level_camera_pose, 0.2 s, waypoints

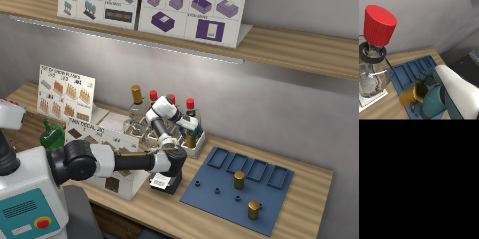R -38 1121 1199, 0 100 0, 100 0 4, 38, tips 15 20 124, 24 73 125, 6 73 125, -10 41 57, -21 40 52. Base. Camera 1328, -5 65 76, 100 8 0
R491780550500600500600500504038t500500500i500500500m500500500r500500500l500500500 B500500500

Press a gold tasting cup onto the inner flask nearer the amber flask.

R482771557500600500599500514023t504537487i498480495m500481493r500501499
